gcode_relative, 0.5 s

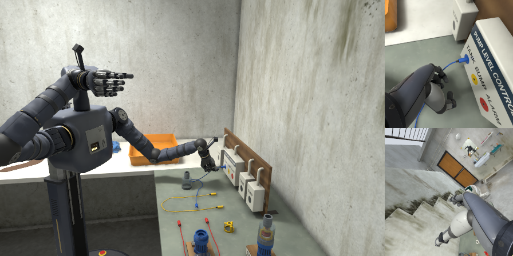R 479 -275 684, 94 33 1, 33 -94 2, 96, tips 15 -12 123, 21 106 124, 4 106 125, -13 107 122, -28 104 102. L 604 447 78, 63 -4 -77, 49 -75 44, 13, tips 17 -27 106, 18 -67 108, 6 -44 74, -10 -40 66, -22 -39 59. Base. Camera 926 -943 748, -32 91 -27, 94 33 2

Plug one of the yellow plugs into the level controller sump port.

T2 G91 G1 X5.0 Y-114.4 Z-24.9 A21.2 B1.0 C2.2 S13.1
